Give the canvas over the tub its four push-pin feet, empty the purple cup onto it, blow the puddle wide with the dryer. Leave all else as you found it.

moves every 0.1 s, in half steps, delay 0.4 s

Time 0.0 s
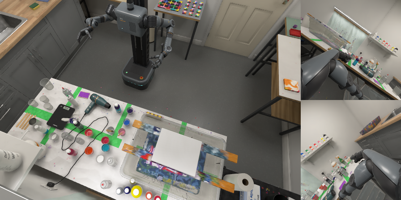C562 R339774552524517405403497475096t517487622i529606624m506607625r482607621e378803680 L503798508406522473476516596096t517513622i529394624m506393625r482393621e550787631

hold
R500498500 L500496500
R500490500e500490500 L500490500e500490500
R500480500e500478500 L500480500e500480500
R500470500e502468501 L500472500e500470500
R500462500e500462500 L500462500e500462500
R500454500e498460499 L500454500e502456501
R500448500e495460496 L500448500e504452501
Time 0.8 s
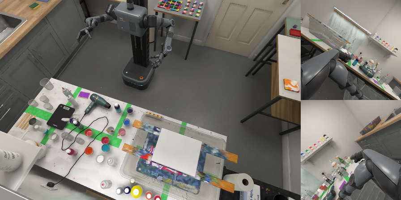C562 R339772552524517405403497475096t517487622i529606624m506607625r482607621e378802680 L503797508406522473476516596096t517513622i529394624m506393625r482393621e550786631

R500452500e497460498 L500452500e503456500
R500458500e500460500 L500460500e500460500
R500462500e500460500 L500462500e500462500
R500462500e502460501 L500462500e500462500
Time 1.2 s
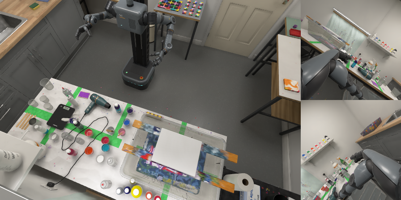C562 R339761552524517405403497475096t517487622i529606624m506607625r482607621e378792680 L503786508406522473476516596096t517513622i529394624m506393625r482393621e551775631

R500460500e500460500 L500460500e500460500
R500458500e500460500 L500458500e500460500
R500460500e500460500 L500460500e500460500
R500462500e502460501 L500462500e497462500
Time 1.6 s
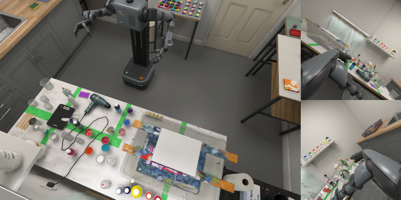C562 R339753552524517405403497475096t517487622i529606624m506607625r482607621e377786680 L503778508406522473476516596096t517513622i529394624m506393625r482393621e551769631

R500462500e500460500 L500460500e499460502
R500462500e500460500 L500460500e500460500
R500460500e500460500 L500460500e500460500
R500458500e500460500 L500460500e500460500
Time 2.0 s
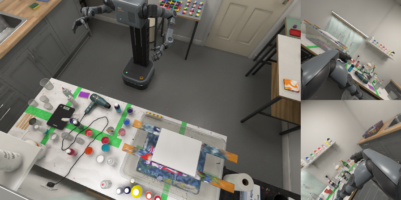C562 R339743552524517405403497475096t517487622i529606624m506607625r482607621e377775680 L503768508406522473476516596096t517513622i529394624m506393625r482393621e551758631

R500460500e500460500 L500462500e498462499
R500462500e502460501 L500462500e500462500
R500460500e500460500 L500460500e500460500
R500458500e500460500 L500458500e500458500
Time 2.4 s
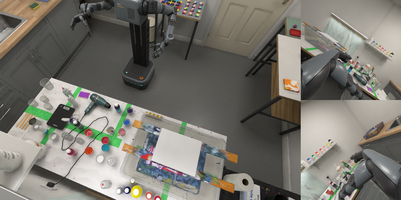C562 R339734552524517405403497475096t517487622i529606624m506607625r482607621e377766680 L503759508406522473476516596096t517513622i529394624m506393625r482393621e551749631

R500460500e500460500 L500460500e500460500
R500462500e502460501 L500462500e500462500
R500462500e500460500 L500462500e500462500
R500464500e502460501 L500464500e497462500
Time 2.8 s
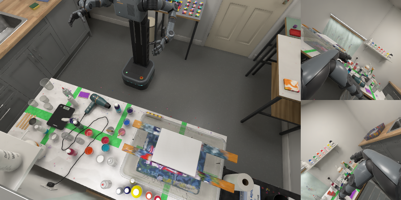C562 R339726552524517405403497475096t517487622i529606624m506607625r482607621e377757680 L503750508406522473476516596096t517513622i529394624m506393625r482393621e551740631

R500472500e506458505 L500470500e494466501
R500482500e505468504 L500480500e496476499
R500492500e502486501
hold
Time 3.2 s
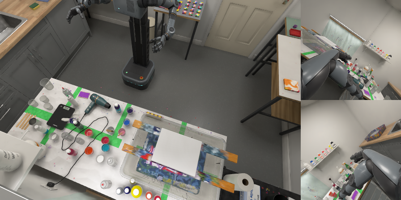C562 R339718552524517405403497475096t517487622i529606624m506607625r482607621e377750680 L503743508406522473476516596096t517513622i529394624m506393625r482393621e551734631

hold
hold
hold
R500498500 B500500504
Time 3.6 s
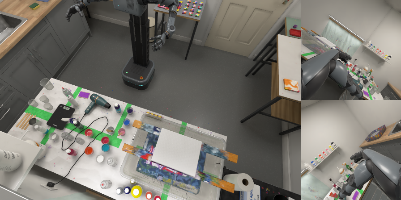C562 R339715552524517405403497475096t517487622i529606624m506607625r482607621e378744680 L503740508406522473476516596096t517513622i529394624m506393625r482393621e550728631

B500500513
B500500525
B500500537
R501498498 L503500500 B500500546
B500500555
R501500498 L502500501 B500500562
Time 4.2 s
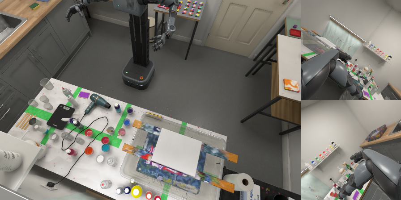C562 R340715550525517405404497474096t517487622i529606623m506607625r482607621e378744679 L505740509407522472475516595096t517513622i529394624m506393625r482393621e550728632

R501500498 L502498501 B500500568
L502498501 B500500572
B500500576
B500500579
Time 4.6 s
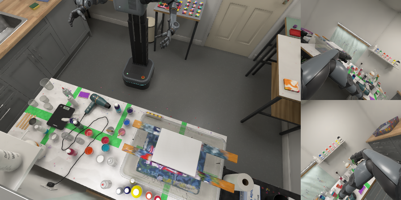C562 R351715536538517409408497461096t517487622i529606623m506607625r482607621e371744668 L520740517411522460463516591096t517513622i529394624m506393625r482393621e548728645

R502500501 B500500579
B500500578
B500500575
B500500571
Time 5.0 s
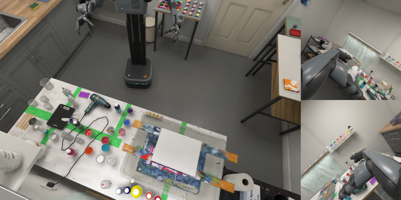C562 R373715515557517419418497442096t517487622i529606623m506607625r482607621e363744649 L542739533422522442444516581096t517513622i529394624m506393625r482393621e542728665

B500500564
B500500557
B500500548
L498500499 B500500539
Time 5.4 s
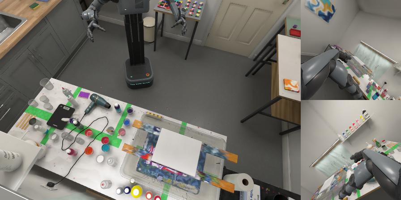C562 R401715499574517435434497425096t517487622i529606623m506607625r482607621e360744627 L561740556438522425426516566096t517513622i529394624m506393625r482393621e530728684

R497500500 B500500529
B500500519
hold
R497500500 L500500497 B503500501
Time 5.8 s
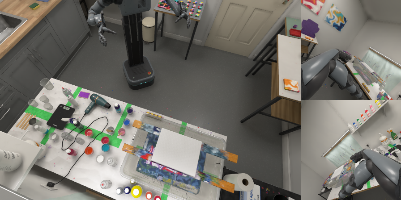C562 R424715491584517449449497414096t517487622i529606623m506607625r482607621e361744610 L571740576452522415416516552096t517513622i529394624m506393625r482393621e518728696

B508500499
B514500499
B520500499
B526500500
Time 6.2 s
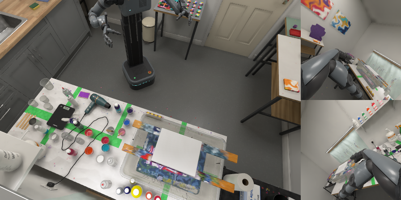C562 R432715490587517455454497411096t517487622i529606623m506607625r482607621e362744604 L574740584458522412413516546096t517513622i529394624m506393625r482393621e513728700

B531500500
R502500497 B536500500
B542500500
B547500500
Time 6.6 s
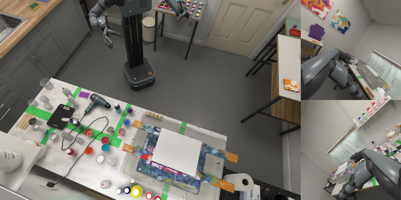C562 R434715485587517454454497411096t517487622i529606623m506607625r482607621e365744600 L576739578458522412413516546096t517513622i529394624m506393625r482393621e516728695

B551500500
B555500500
B559500500
B563500500
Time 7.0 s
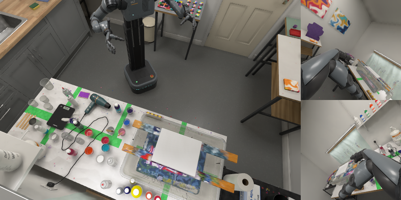C562 R442715469587517454454497411096t517487622i529606623m506607625r482607621e374744581 L584739562458522412413516546096t517513622i529394624m506393625r482393621e525728676

B566500500
B568500500
B569500500
B571500500
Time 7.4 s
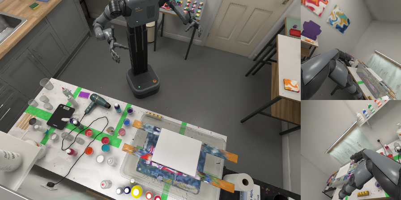C562 R452715449587517454454497411096t517487622i529606623m506607625r482607621e382744564 L594740543458522412413516546096t517513622i529394624m506393625r482393621e534728659

B572500500
B573500500
B573500500
B572500500
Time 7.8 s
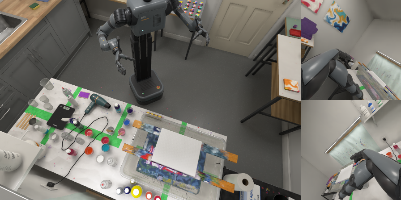C562 R465715422587517454454497411096t517487622i529606624m506607625r482607621e395744537 L607740516458522412413516546096t517513622i529394624m506393625r482393621e547728632

B571500500
L499498502 B570500500
B568500499
B565500499
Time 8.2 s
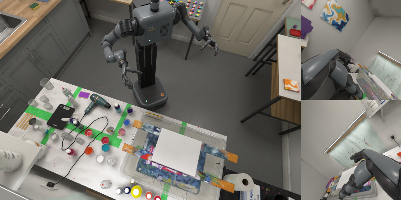C562 R479715394587517454454497411096t517487622i529606623m506607625r482607621e409744509 L621740487458522412413516546096t517513622i529394624m506393625r482393621e561728604

B562500500
B559500500
B555500500
B551500500
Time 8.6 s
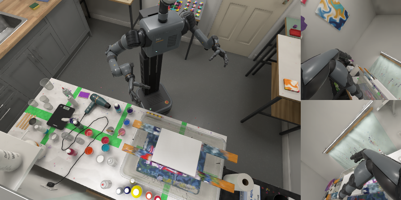C562 R493715366587517454454497411096t517487622i529606623m506607625r482607621e423744481 L635739459457522412413516546096t517513622i529394624m506393625r482393621e575728576

B546500500
B542500500
B537500500
B531500500
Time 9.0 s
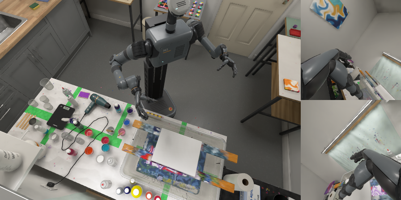C562 R505715340587518454454497411096t517487622i529606623m506607625r482607621e437744452 L647740433457522412413516546096t517513622i529394623m506393625r482393621e589728548

B525500500
B520500500
B514500500
B508500500
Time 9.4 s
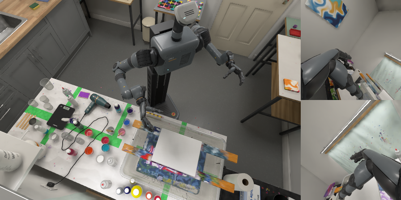C562 R512715325587518454454497411096t517487622i529606623m506607625r482607621e443744440 L654740418457522412413516546096t517513622i529394624m506393625r482393621e594728536

B502500498
B500500492
B499500482
B500500469
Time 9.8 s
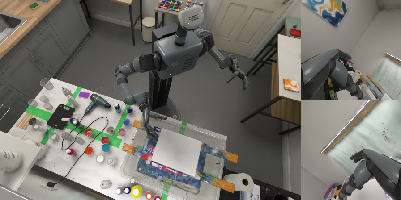C562 R517715317587518454454497411096t517487622i529606623m506607625r482607621e447744432 L659740410457522412413516546096t517513622i529394624m506393625r482393621e599728527

R497500498 B500500458
L499500494 B500500449
B500500443
B500500436
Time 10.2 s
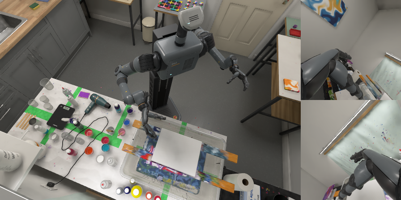C562 R512715318586517451451497413096t517487622i529606624m506607625r482607621e446744436 L657739406454522414414516549096t517513622i529394624m506393625r482393621e602728524

R499500502 L499500502 B500500430
B500500425
B500500422
R500500500 B500500420
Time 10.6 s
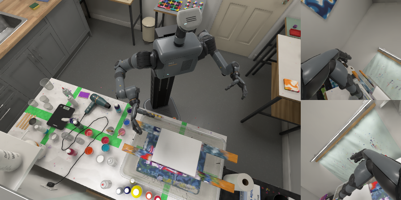C562 R494715323578517440440497420096t517487622i529606623m506607625r482607621e445744448 L650739390443522421422516560096t517513622i529394624m506393625r482393621e611728516

B500500421
L500500500 B500500423
B500500426
L500500500 B500500430
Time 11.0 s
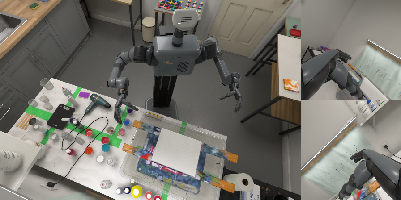C562 R466715336563517424424497436096t517487622i529606623m506607625r482607621e446744469 L633739367427522435437516576096t517513622i529394624m506393625r482393621e623728499

B500500437
B500500445
L502500501 B500500454
B500500463
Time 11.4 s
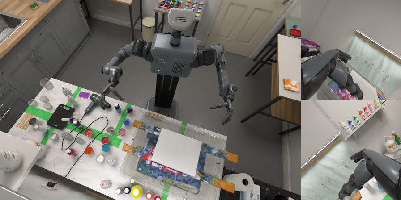C562 R441715357544517412411497455096t517487622i529606623m506607625r482607621e453743491 L611739348414522454457516589096t517513622i529394624m506393625r482393621e632728478

R501500498 B500500473
B500500484
R502500497 L503500500
hold
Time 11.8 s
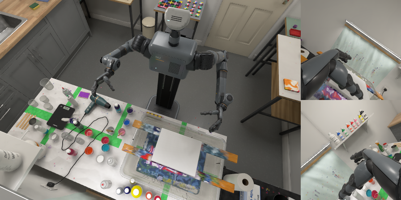C562 R426715375528517406404497471096t517487622i529606623m506607625r482607621e461743505 L592739337407522470473516595096t517513622i529394624m506393625r482393621e635728461

hold
hold
hold
hold
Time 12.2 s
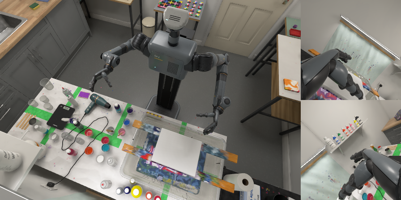C562 R422715381522517404403497477096t517487622i529606623m506607625r482607621e464744509 L586739334406522475478516596096t517513622i529394624m506393625r482393621e635728456

hold
Lr501511502
Lr504542495
Lr505564468
Lr504554450
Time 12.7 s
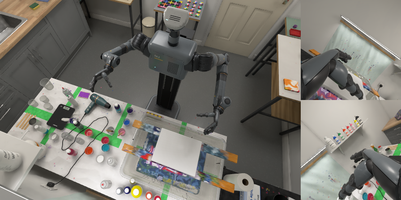C562 R423715381523517404403497477096t517487622i529606623m506607625r482607621e464744509 L586739334406522475478516596096t517513622i529394624m506393625r482393621e635728456

Lr501526455
Lr500505476
Lr500501492
Lr500500495
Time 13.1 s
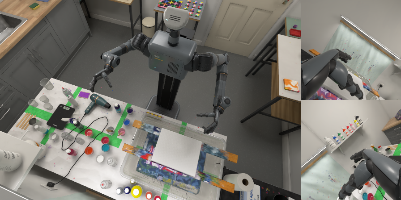C562 R423715381523517404403497477096t517487622i529606623m506607625r482607621e464744509 L586739334406522475478516596096t517513622i529394624m506393625r487447606e635728456

L500498500498500499500r500499496
L496494502495502494500
L491488505488502483500e492506504
L488482509479502471500e483514509
